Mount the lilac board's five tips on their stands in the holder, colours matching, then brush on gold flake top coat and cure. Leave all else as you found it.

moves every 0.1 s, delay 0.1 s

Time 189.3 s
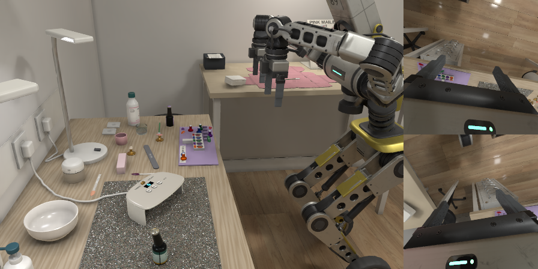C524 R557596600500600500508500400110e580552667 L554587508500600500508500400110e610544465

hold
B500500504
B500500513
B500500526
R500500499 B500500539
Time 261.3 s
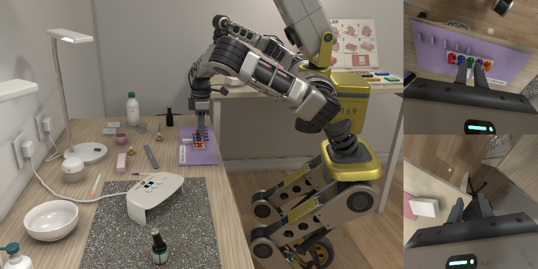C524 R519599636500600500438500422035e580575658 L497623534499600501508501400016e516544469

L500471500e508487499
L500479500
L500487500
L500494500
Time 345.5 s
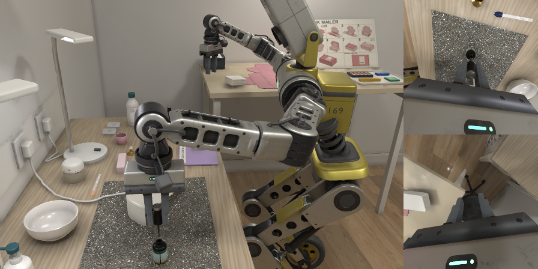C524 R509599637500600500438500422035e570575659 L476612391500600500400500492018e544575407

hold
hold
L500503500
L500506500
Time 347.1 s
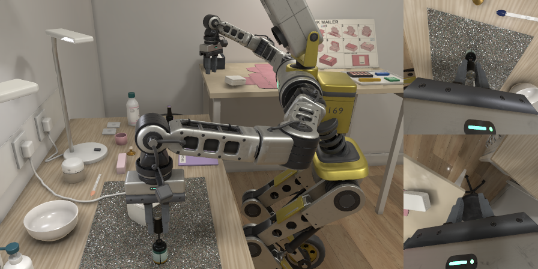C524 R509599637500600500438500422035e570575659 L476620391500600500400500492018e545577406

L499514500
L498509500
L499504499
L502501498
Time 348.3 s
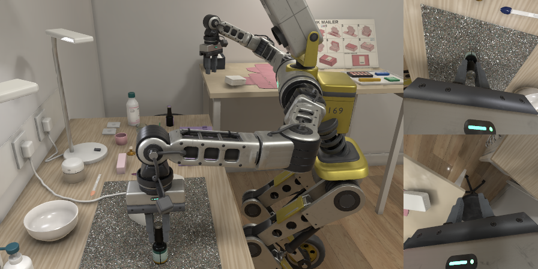C524 R509599637500600500438500422035e570575659 L476622391500600500400500492018e546577406

L500483500
L500480500
L500481500
L500484500
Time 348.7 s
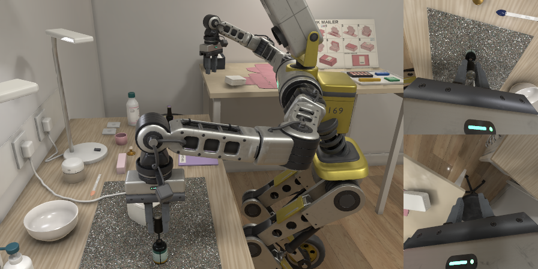C524 R509599637500600500438500422035e570575659 L476615391500600500400500492018e544576407

L500489500
L500493500
hold
hold
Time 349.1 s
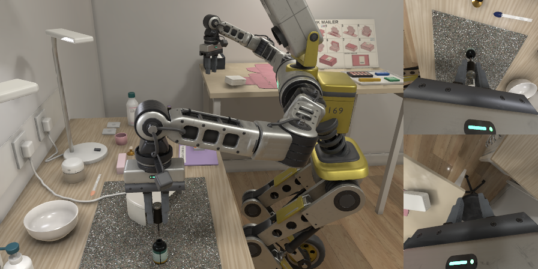C524 R509599637500600500438500422035e570575659 L476611391500600500400500492018e543575407

hold
hold
hold
hold
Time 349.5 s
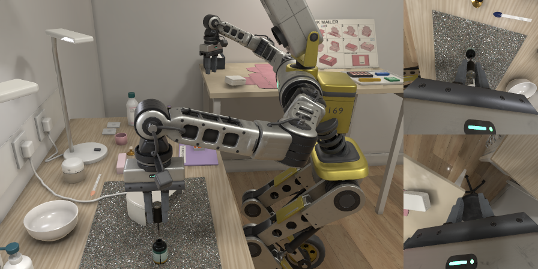C524 R509599637500600500438500422035e570575659 L476611391500600500400500492018e543575407

hold
L500495503
L501491508
L503491523500500501500
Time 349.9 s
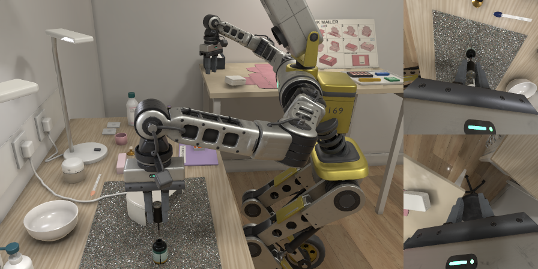C524 R509599637500600500438500422035e570575659 L476609393500600500400500492018e544575407

L505496540500500502500
L507498554500500503500
L508500561501500503500
L509500565501500502500
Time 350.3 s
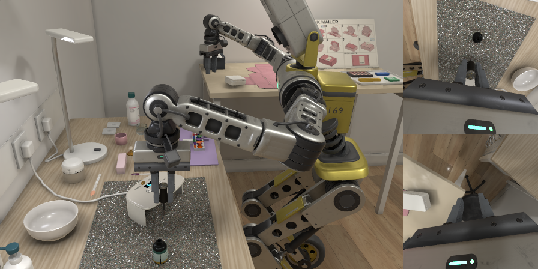C524 R509599637500600500438500422035e570575659 L479608410496600499400496492018e549577405

L509500566501500502500
L509500567501500503500e495493503
L509500566501500503500e490489504
L508500566500500503500
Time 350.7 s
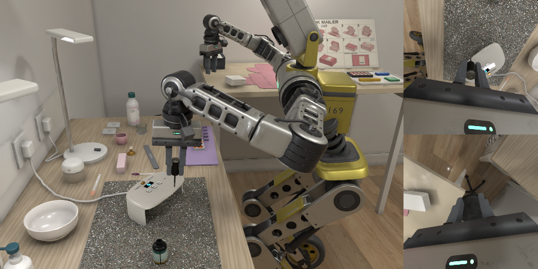C524 R509599637500600500438500422035e570575659 L483607442491600499401491492018e546575406

L508500566500500503500
L508500567501500503500
L508500567501500503500e468478519
L509500567501500503500e464475526
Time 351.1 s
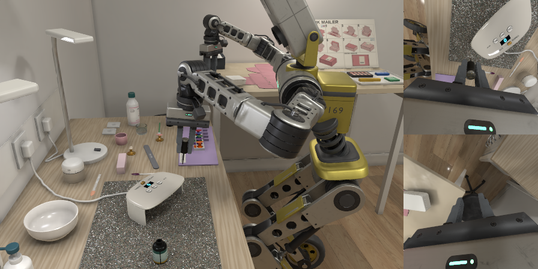C524 R509599637500600500438500422035e570575659 L487608467487599498401487492018e534567413

L509500567500500503500e461474532
L508500567500500503500e460474539
L508500567501500503500e461475546
L509500567501500503500e464476552
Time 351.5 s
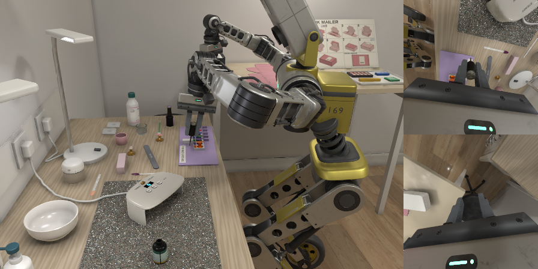C524 R509599637500600500438500422035e570575659 L492607498482598498402482492018e518556429

L509500567501500503500e468478558
L508500567501500503500e473481563
L508500567501500503500e478485566
L508501566500500503500e484488567
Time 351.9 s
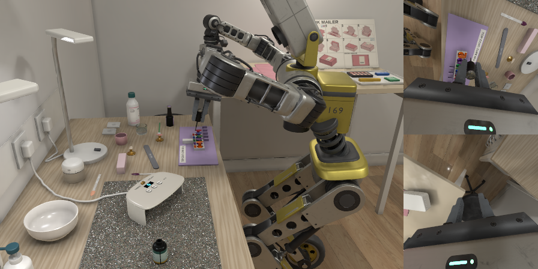C524 R509599637500600500438500422035e570575659 L496607523478598498403478492018e506548456

L507503562500500503500e490493564
L506512549e494500551
L504521534501501501500
L501522518501501501500
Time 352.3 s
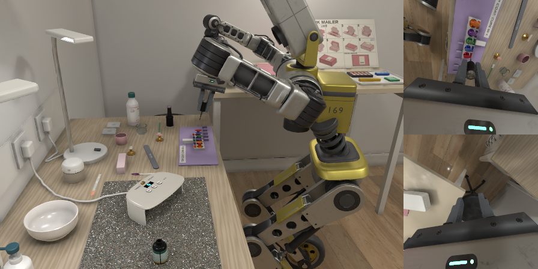C524 R509599637500600500438500422035e570575659 L499612547475597497404475492018e503547478

L500517506
L500509501
hold
L500500500
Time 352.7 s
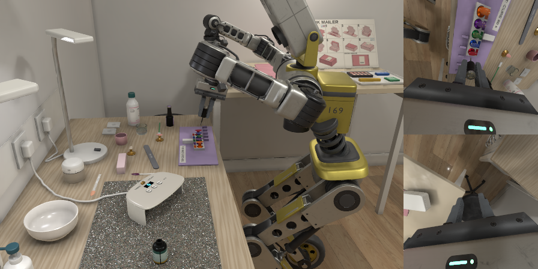C524 R509599637500600500438500422035e570575659 L499617549474597498404474492018e502549480

hold
hold
hold
hold
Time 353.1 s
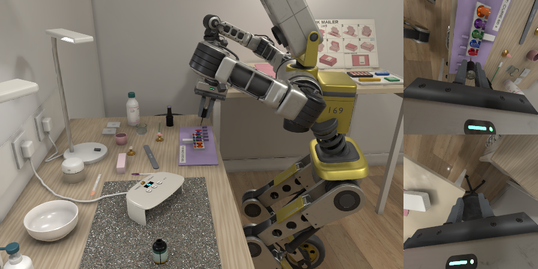C524 R509599637500600500438500422035e570575659 L499617549474597498404474492018e502549480

L500502498
L501504496
L501506495
L501506496
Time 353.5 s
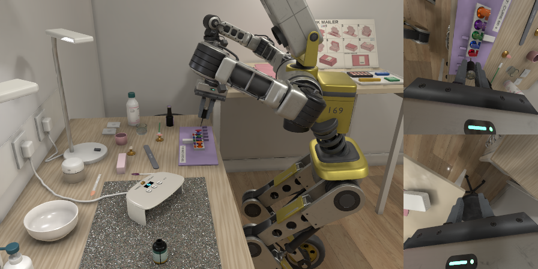C524 R509599637500600500438500422035e570575659 L500619547474597498404474492018e502550479

L500505497
L499505499
L497503500
L494501500
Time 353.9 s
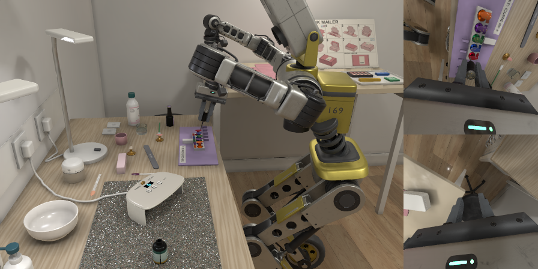C524 R509599637500600500438500422035e570575659 L499620547474597498404474492018e502551479

L492500499
L492500498
L495499499
L499497500
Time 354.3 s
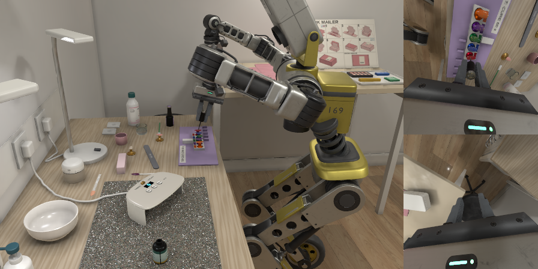C524 R509599637500600500438500422035e570575659 L497620546474597498404474492018e501551478

L506498501
L511500501
L508503501
L502503500
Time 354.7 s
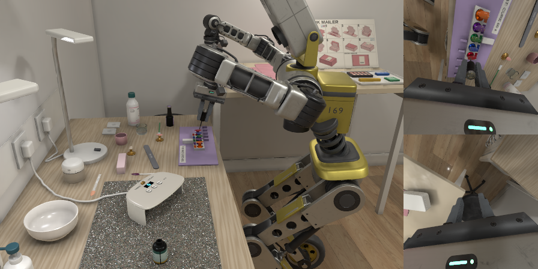C524 R509599637500600500438500422035e570575659 L500620547474597498404474492018e502551479

L497502500
L493500499
L492500499
L492500499
